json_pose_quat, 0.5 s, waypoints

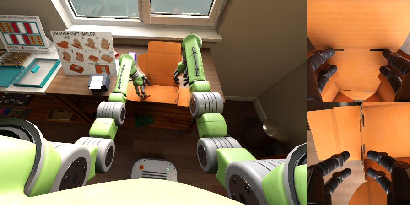R 624 -135 112, -4 0 -100, 7 100 0, 29, tips 18 -23 147, 18 22 147, -18 23 146, -18 -23 147. L 599 105 24, -3 -36 -93, 100 -6 -1, 85, tips 18 50 147, 18 -51 146, -18 -50 147, -18 50 147. Base. Head 4 59. Camera 96 5 698, 52 4 -86, 8 -100 0
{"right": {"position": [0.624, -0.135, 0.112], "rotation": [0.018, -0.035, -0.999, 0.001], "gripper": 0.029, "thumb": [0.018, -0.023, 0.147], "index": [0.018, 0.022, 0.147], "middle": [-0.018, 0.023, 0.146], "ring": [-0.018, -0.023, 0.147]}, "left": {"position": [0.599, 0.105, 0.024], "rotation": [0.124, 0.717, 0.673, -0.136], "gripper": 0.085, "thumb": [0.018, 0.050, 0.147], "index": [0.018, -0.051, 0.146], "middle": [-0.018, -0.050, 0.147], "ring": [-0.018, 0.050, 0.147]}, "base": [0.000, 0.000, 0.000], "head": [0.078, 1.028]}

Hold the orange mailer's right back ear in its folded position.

{"right": {"position": [0.636, -0.126, 0.070], "rotation": [0.012, -0.024, -1.000, 0.000], "gripper": 0.026, "thumb": [0.018, -0.020, 0.146], "index": [0.018, 0.021, 0.147], "middle": [-0.018, 0.021, 0.146], "ring": [-0.018, -0.021, 0.147]}, "left": {"position": [0.599, 0.105, 0.010], "rotation": [0.130, 0.717, 0.671, -0.140], "gripper": 0.070, "thumb": [0.019, 0.054, 0.146], "index": [0.018, -0.034, 0.147], "middle": [-0.018, -0.052, 0.147], "ring": [-0.018, 0.051, 0.147]}, "head": [0.078, 1.026]}
